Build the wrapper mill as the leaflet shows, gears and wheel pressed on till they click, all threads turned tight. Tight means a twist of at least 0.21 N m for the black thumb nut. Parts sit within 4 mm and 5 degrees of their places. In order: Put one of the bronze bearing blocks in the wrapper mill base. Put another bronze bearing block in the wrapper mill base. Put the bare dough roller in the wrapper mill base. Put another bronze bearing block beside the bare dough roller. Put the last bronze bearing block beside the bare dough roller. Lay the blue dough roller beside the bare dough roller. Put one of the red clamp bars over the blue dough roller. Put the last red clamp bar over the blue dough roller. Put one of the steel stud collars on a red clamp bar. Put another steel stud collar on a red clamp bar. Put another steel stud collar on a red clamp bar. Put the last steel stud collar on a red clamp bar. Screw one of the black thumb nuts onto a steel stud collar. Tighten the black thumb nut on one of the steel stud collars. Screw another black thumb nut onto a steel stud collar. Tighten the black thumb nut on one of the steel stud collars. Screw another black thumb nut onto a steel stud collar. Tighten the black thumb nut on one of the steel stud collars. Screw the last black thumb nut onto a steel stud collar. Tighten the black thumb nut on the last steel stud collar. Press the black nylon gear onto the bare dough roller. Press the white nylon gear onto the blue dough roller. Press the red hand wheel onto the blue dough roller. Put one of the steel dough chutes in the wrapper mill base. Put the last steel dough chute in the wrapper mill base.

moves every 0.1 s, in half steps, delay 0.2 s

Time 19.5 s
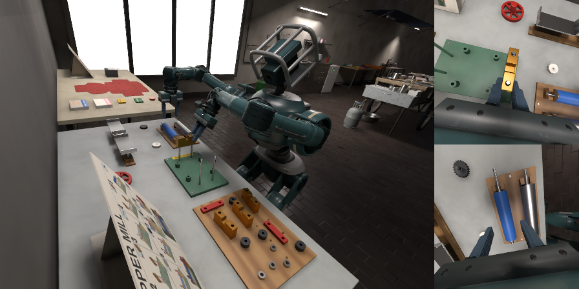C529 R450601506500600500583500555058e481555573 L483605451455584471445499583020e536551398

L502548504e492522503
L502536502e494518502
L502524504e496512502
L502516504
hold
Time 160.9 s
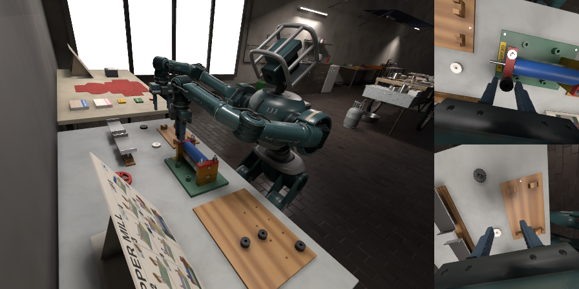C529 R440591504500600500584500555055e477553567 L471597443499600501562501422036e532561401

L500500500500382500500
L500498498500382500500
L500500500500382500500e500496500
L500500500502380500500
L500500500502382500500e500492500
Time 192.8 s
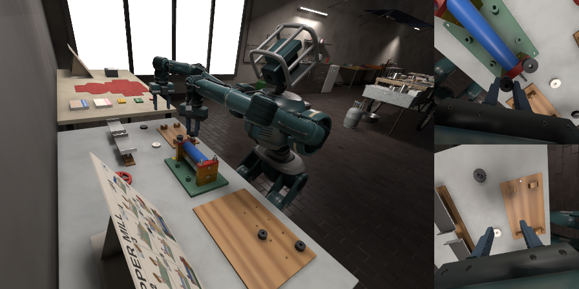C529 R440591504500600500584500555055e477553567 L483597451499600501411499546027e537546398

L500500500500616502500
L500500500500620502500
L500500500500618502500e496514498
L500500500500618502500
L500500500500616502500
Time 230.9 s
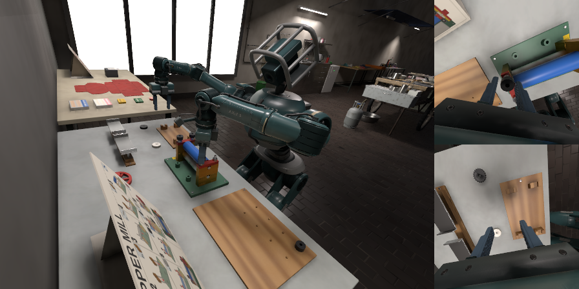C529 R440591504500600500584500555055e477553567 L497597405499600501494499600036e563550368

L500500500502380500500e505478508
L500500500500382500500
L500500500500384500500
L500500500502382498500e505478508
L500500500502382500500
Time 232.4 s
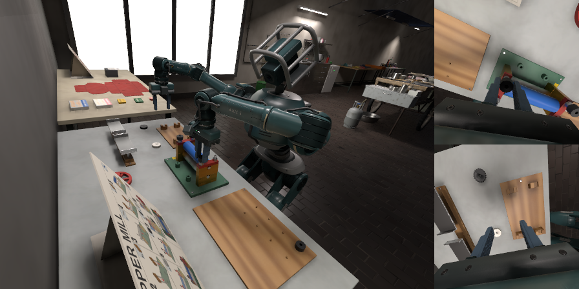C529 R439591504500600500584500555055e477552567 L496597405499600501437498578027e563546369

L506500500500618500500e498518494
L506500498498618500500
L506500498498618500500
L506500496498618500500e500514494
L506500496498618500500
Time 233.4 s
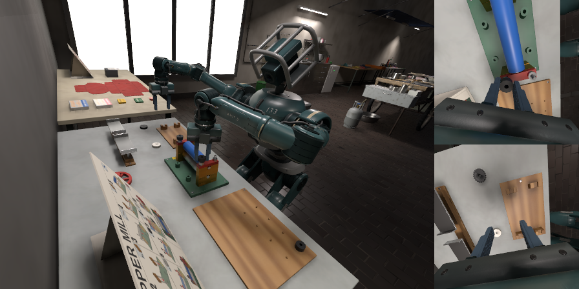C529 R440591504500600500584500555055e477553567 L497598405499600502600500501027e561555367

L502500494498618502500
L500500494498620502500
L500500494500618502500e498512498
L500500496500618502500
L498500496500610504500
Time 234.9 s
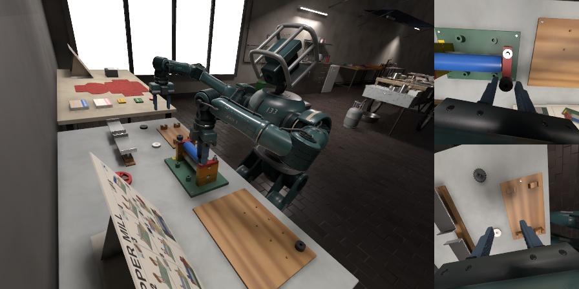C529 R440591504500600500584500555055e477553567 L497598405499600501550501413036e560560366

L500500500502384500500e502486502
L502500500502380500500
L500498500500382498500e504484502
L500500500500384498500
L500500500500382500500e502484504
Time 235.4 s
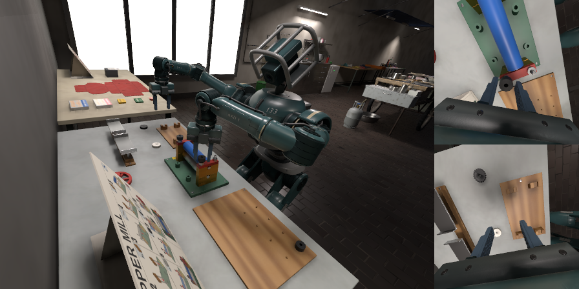C529 R440591504500600500584500555055e477552567 L497598405499600501600501507036e561556366

L500500500502382500500
L500500500502382500500e504482504
L500500500500382498500
L500500500500382498500
L500500500500382500500e506482504
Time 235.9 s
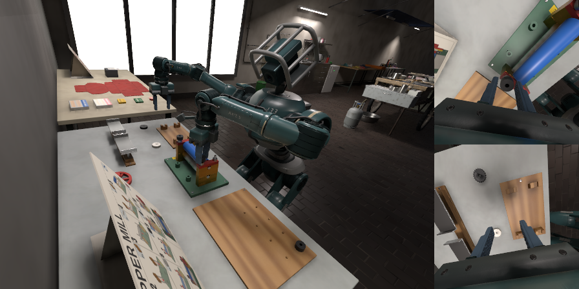C529 R440591504500600500584500555055e477553567 L497598405499600501537500593036e562552367

L500500500500382500500
L500498500502384500500e504480506
L500500500502382500500
L500500500500382500500e505478508
L500502500500382500500
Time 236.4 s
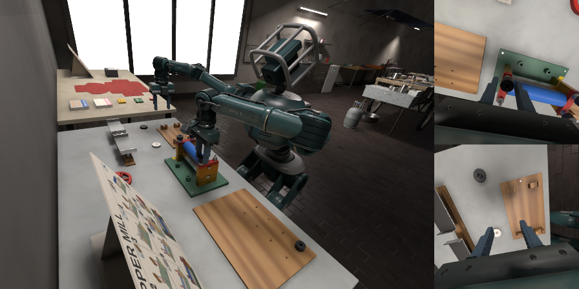C529 R440591504500600500584500555055e477553567 L497598404499600501432498573036e563547369

L500500500500382500500
L500500500502384500500e505476510
L500500500502398498487
L500498500500480500500
L500500500500570500500
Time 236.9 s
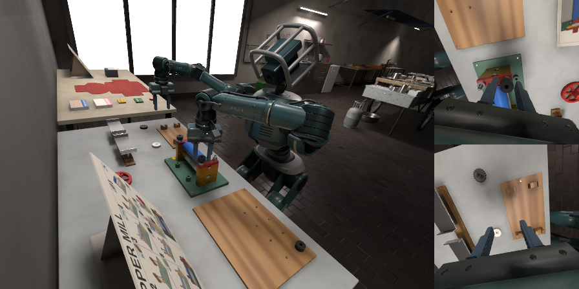C529 R440591504500600500584500555055e477553567 L497598404499600501404499472036e564541371

L502500500500612500500e497518492
L502500500500618502500
L502500500500618500496
L502500500498618500500e495520492
L504500500498618500500
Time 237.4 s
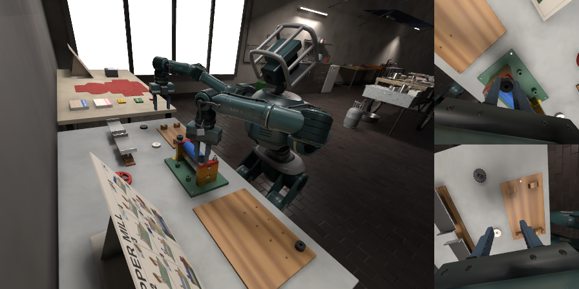C529 R439591504500600500584500555055e477553567 L496598404499600501409498542026e564544369

L504500500500618500500
L504500500500618500500e500516494
L506500500498616500500
L506500498498618500500
L506500498500616500500e498516496
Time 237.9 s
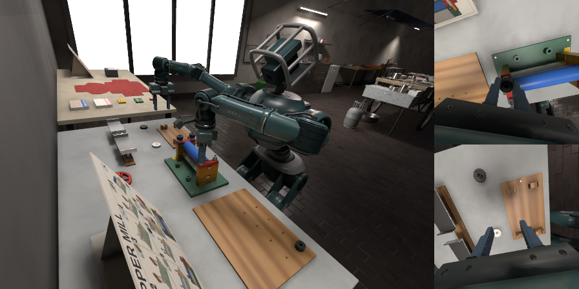C529 R439591504500600500584500555055e477553567 L496598405499600501499499600025e562549368

L506500496498616500500
L506500496498618500500
L504500496498618500500e498514496
L504500494498616500500
L504500494498618500500e498510498
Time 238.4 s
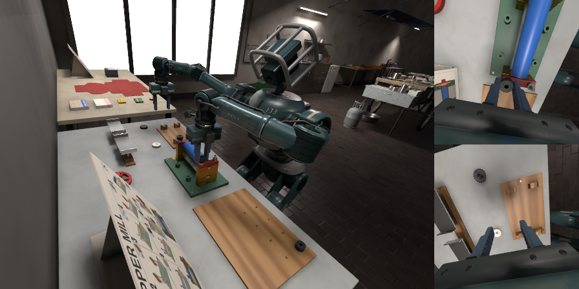C529 R439591504500600500584500555055e477553567 L496598405499600502590500545025e561555367

L502500494498618502500
L502500494498616502500
L502500494498618502500e500510498
L500500494498616502500
L500500496498616504500
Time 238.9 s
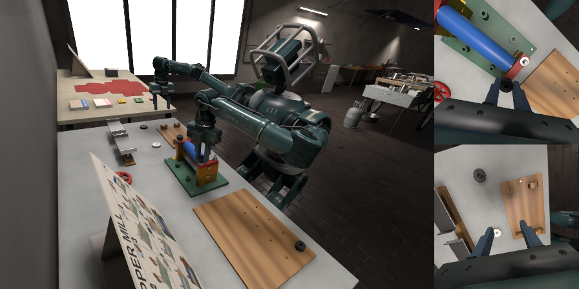C529 R440591504500600500584500555055e477553567 L497598405500600502579501439025e560558366

L500500496498616504500e500508498
L500500496500610502500
L498500496500570502500
L498500498500524502500
hold
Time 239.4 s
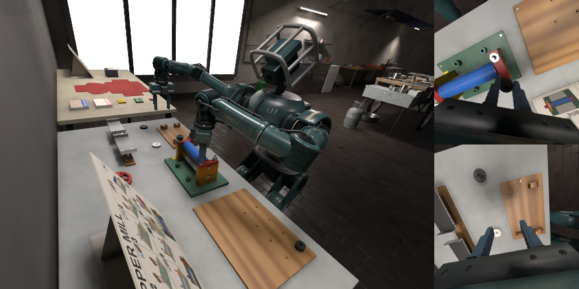C529 R440591504500600500584500555055e477553567 L497598405500600501487501401025e560561366

hold
L498500498500448500511
L498500498500398500500e504488500
L500500498500382500500
L500498500500384500500
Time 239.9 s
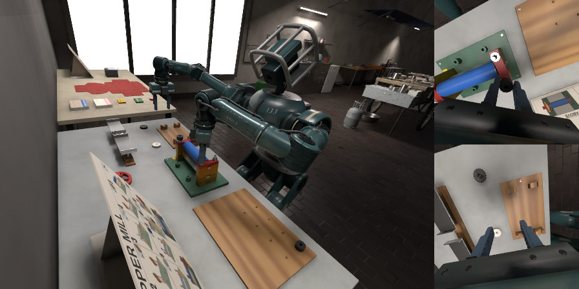C529 R440591504500600500584500555055e477553567 L497598405500600501509501400032e559561366

L500500500500382500500e506486500
L500500500500382500500
L500500500500382500500
L500500500502382500500e504484502
L500500500502384500500
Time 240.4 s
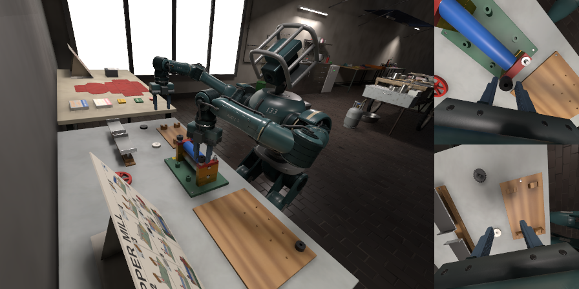C529 R440591504500600500584500555055e477553567 L497598404499600501594501465036e561558366

L500500500500382498500
L500500500500382498500e502484504
L500500500500380500500
L500500500500382500500e506484502
L500500500502384500500
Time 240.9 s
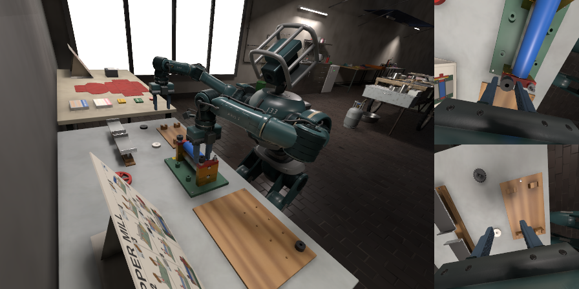C529 R440591504500600500584500555055e477553567 L497598404499600501572500569036e561554367

L500498500502382500500e504482504
L500500500500382498500
L500500500500382500500e504480506
L500500500500384500500
L500500500502382500500e506480506
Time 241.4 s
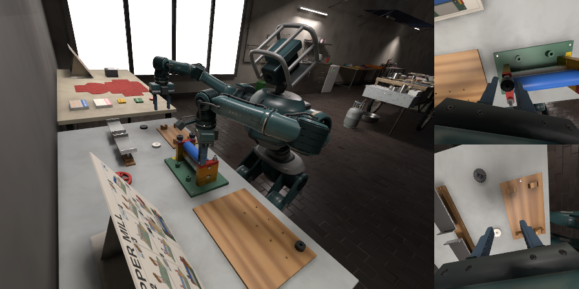C529 R440591504500600500584500555055e477553567 L497598405499600501469499595036e563549368

L500500500502382500500
L500500500500382500500
L500500500500382498500e505476510
L500500502502382500500
L500498500500398500486
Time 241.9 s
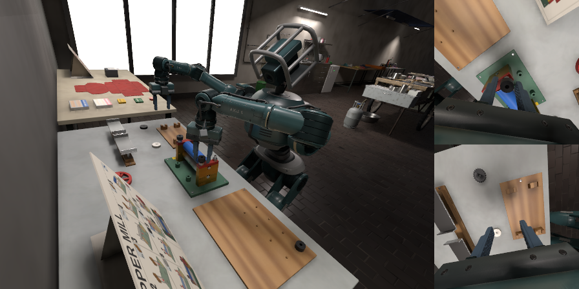C529 R440591504500600500584500555055e477553567 L497598404499600501401499513036e564544369

L500500500500482500500
L500500500500570500500e498510494
L500502500500610500500
L500500500500618500500
L502502500500618500500e497520492
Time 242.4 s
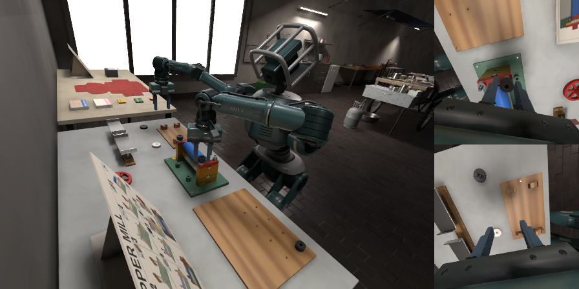C529 R440591504500600500584500555055e477553567 L497598405499600501400499497029e564542370

L502502500500616500500
L504502500498618500496
L504502500498618500500e498518494
L504502500500620500500
L506502500500620500500
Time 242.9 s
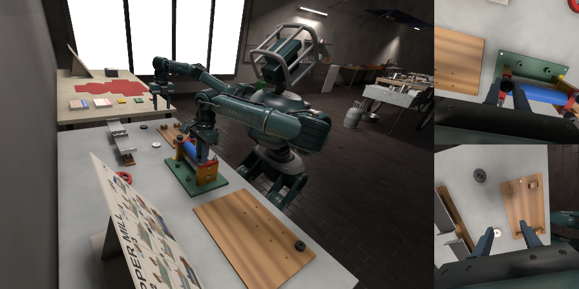C529 R439591504500600500584500555055e477553567 L496598405498600501453499588025e563548368

L506502498500618500500e498514496
L506502498498618500500
L506502496498616500500
L506502496498618500500e498516496
L504502496498618500500
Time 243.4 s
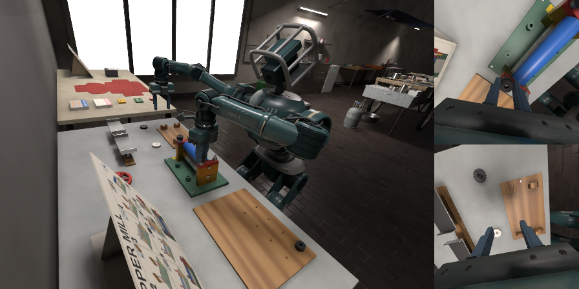C529 R439591504500600500584500555055e477553567 L496598405498600501560500580025e562552367

L504500494498618500500
L504500494498616500500e498510498
L502500494496618502500
L502500494496618502500
L502500494498616502500e498510498
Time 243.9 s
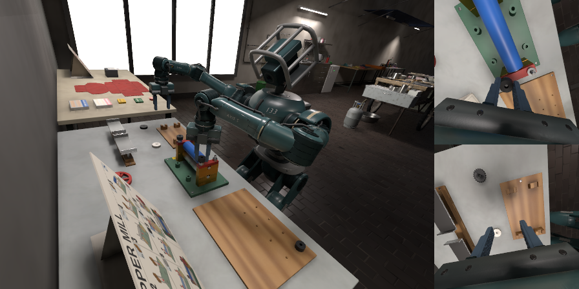C529 R440591504500600500584500555055e477553567 L497598405499600502598501481025e561557367

L500500494498616502500
L500500496498618502500
L500500496498618502500e500510498
L500500496500610502500
L498500496500568502500
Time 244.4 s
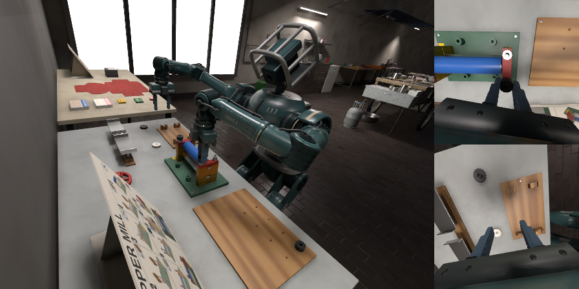C529 R440591504500600500584500555055e477553567 L497598405500600501526501404025e560560366

L498500498500524502500
hold
L498500498500500502500
hold
L498500498500490502511
L498500498500448502500e502494500
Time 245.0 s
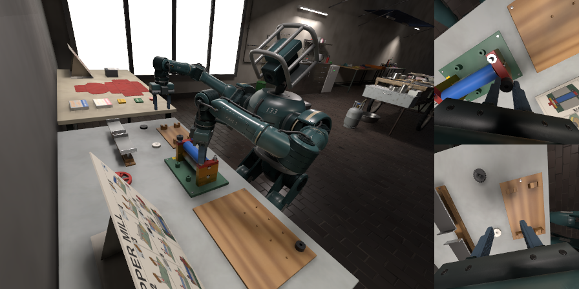C529 R440591504500600500584500555055e477553567 L497598405500600501484501401025e559562366

L500500498500406500500
L500500500500386500500e506486500
L500500500500380500500
L500500500502382500500
L500500500502382500500e504488500
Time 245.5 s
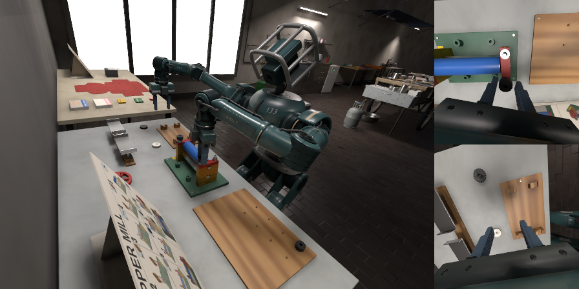C529 R440591504500600500584500555055e477553567 L497598404499600501543501410036e560560366

L500500500500384498500
L500500500500382498500e504484502
L500500500500382500500
L500498500500382500500e506484502
L500500500502384500500
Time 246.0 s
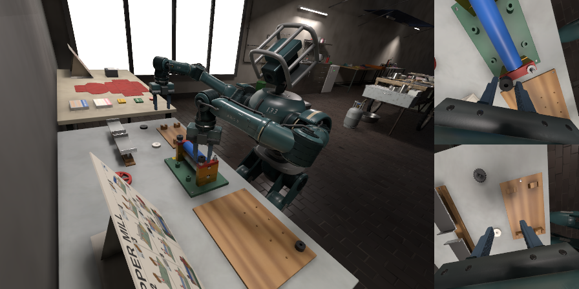C529 R440591504500600500584500555055e477553567 L497598405499600501600501499036e561557366

L500500500502382500500e504484502
L500500500500382498500
L500500500500382498500e504482504
L500500500502382500500
L500500500500384500500e506482504
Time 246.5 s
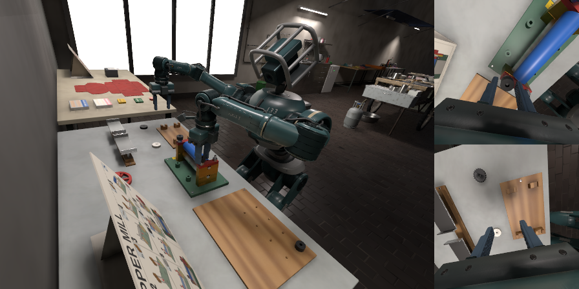C529 R440591504500600500584500555055e477552567 L497598404499600501544500590036e562552367

L500500500500384498500
L500500500502380498500
L500500500502382500500e506480506
L500500500500382500500
L500500502500382500500
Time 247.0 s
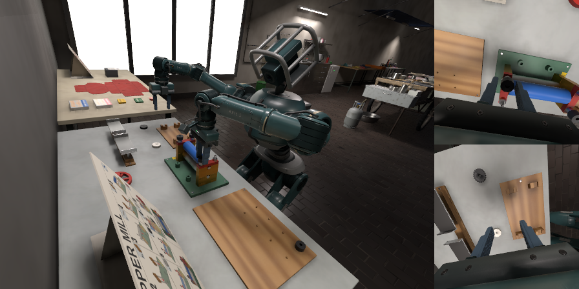C529 R440591504500600500584500555055e477553567 L497598404499600501438499579036e563548368

L500500500500380500500e505476508
L500500500500380498500
L500500500500390500500
L500500500500434500500e504486506
L502498500500476500500
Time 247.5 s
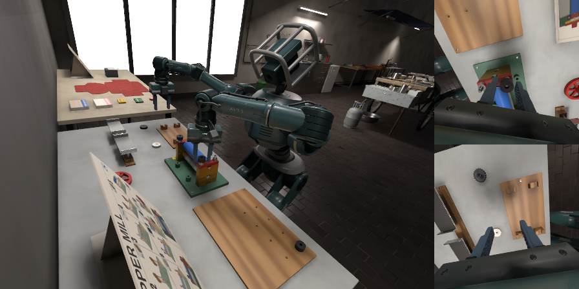C529 R440591504500600500584500555055e477552567 L497598405499600501403499477036e564542370

L500500500500496500500
hold
L500500500500508500464
L500500500500546500500
L500500500500588500500
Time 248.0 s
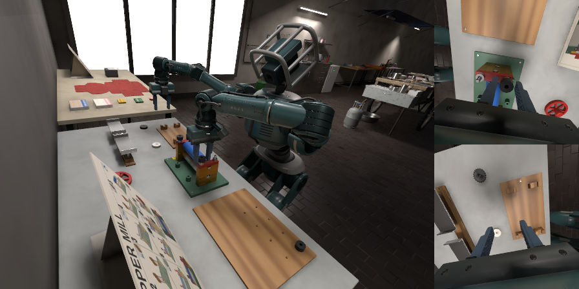C529 R440591504500600500584500555055e477553567 L497598405499600501414500449036e564540371

L502500500500608500500e497518492
L502500500500610500500
L502500500500610500500
L502500500500608500500e497520492
L502500500500610500500
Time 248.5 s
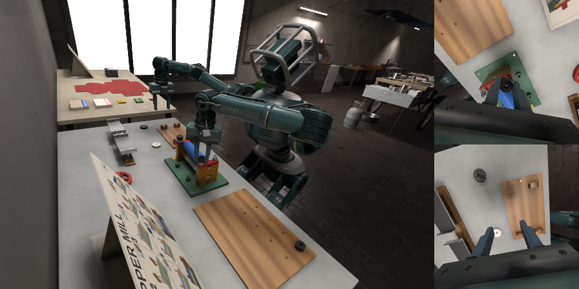C529 R439591504500600500584500555055e477553567 L496598404499600501403499523026e564544369

L504500500500610502500e498516494
L504500500500608502500
L504500500500608500500
L504500498500610500500e498514496
L504500498500610500500
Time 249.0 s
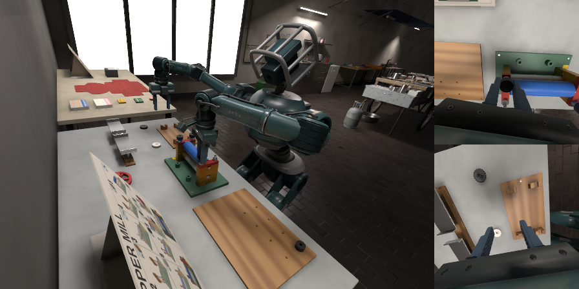C529 R439591504500600500584500555055e477553567 L496598405498600501469499595026e563549368

L504500498498610500500
L504500496498610500500e500512496
L504500496498610500500
L504500496498608500500
L504500496498608502500e500512496
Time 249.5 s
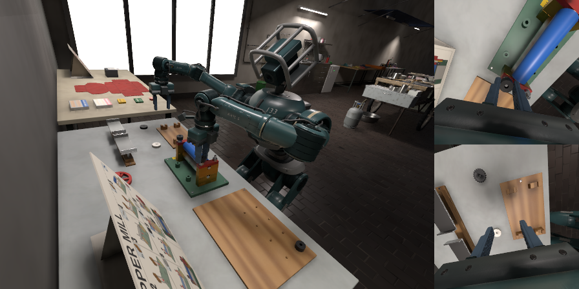C529 R439591504500600500584500555055e477553567 L496598405499600502567500574026e561554367

L504500496498610502500
L502500496498610502500
L502500494498604502500e500508498
L502500494498582502500
L502500496498560502500
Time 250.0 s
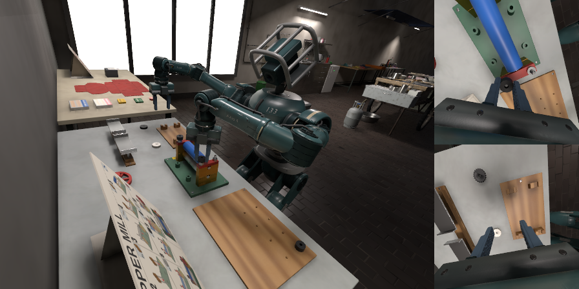C529 R440591504500600500584500555055e477552567 L497598405500600502598501479026e560558366

L500500496500546502500
L500500496500546502500
L500500496500546502500
L500500496500544502500
L500500496500546502500e504500498
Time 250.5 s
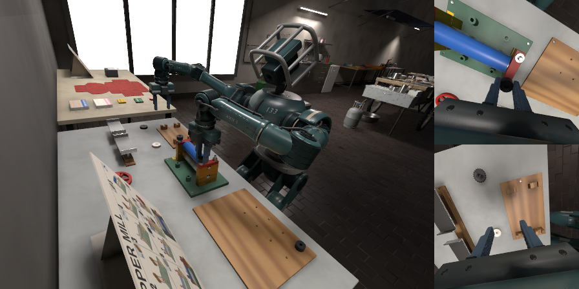C529 R440591504500600500584500555055e477553567 L497598405499600501569501428026e560559366

L500500496500544502500
L500500496500532502500
L500500496500522502500
L500500496500518502500
L500500496500518502500
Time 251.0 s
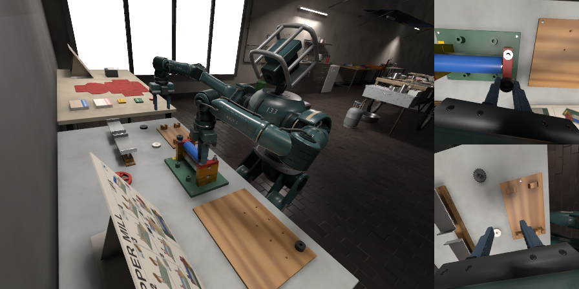C529 R440591504500600500584500555055e477553567 L497598405499600501537501407026e560560366

L500500496500518502500
L500500496500516500500
L500500500500494500500
hold
hold
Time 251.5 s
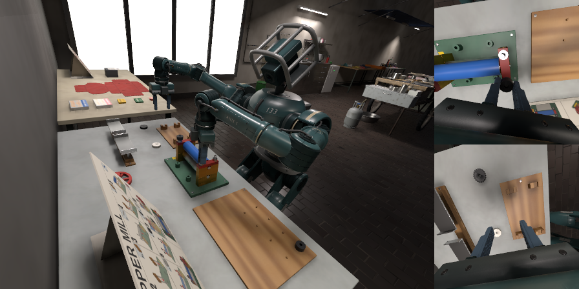C529 R440591504500600500584500555055e477553567 L497598405499600501523501403026e560561366

hold
hold
L500500498500500500513
hold
L500500500
hold
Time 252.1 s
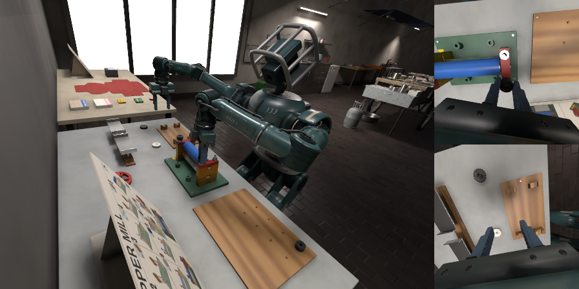C529 R440591504500600500584500555055e477553567 L497598405499600501528501404030e560561366

hold
hold
L500480500
L506464496500498500500e506468504
L521470485500484500500e528462492
L540488467500468500500e547480477
